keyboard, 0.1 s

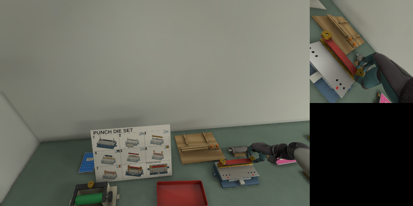R 541 742 462, 0 100 0, -40 0 92, 16, tips 21 30 124, 28 61 125, 3 61 124, -10 43 56, -22 42 51. Base. Camera 846, 0 61 79, 100 0 0

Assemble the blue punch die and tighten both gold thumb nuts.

> x14 index 0 -1 -1
